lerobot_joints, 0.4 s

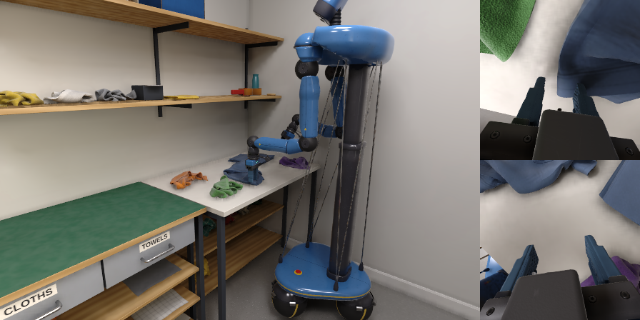R joints 3 -19 125 21 -86 -51, 387 -151 958, 34 35 -87, 76 -65 4, 70. L joints 4 -11 102 0 -91 0, 365 237 842, 0 0 -100, 7 -100 0, 42. Torso joints 795. Base. Camera -503 1609 1383, 56 -79 -25, -82 -58 1
{"right_j1.pos": 3.2, "right_j2.pos": -19.4, "right_j3.pos": 124.9, "right_j4.pos": 21.4, "right_j5.pos": -85.6, "right_j6.pos": -51.4, "right_grip.pos": 74, "left_j1.pos": 4.4, "left_j2.pos": -10.8, "left_j3.pos": 102.0, "left_j4.pos": 0.1, "left_j5.pos": -91.4, "left_j6.pos": -0.3, "left_grip.pos": 45, "t1.pos": 794.8, "forward.pos": 0.0, "left.pos": 0.0, "turn_left.pos": 0.0}

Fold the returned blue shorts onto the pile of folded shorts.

{"right_j1.pos": 4.0, "right_j2.pos": -19.8, "right_j3.pos": 125.0, "right_j4.pos": 22.1, "right_j5.pos": -85.0, "right_j6.pos": -51.8, "right_grip.pos": 74, "left_j1.pos": 4.3, "left_j2.pos": -10.7, "left_j3.pos": 101.5, "left_j4.pos": 0.1, "left_j5.pos": -91.1, "left_j6.pos": -1.2, "left_grip.pos": 45, "t1.pos": 794.8, "forward.pos": 0.0, "left.pos": 0.0, "turn_left.pos": 0.0}
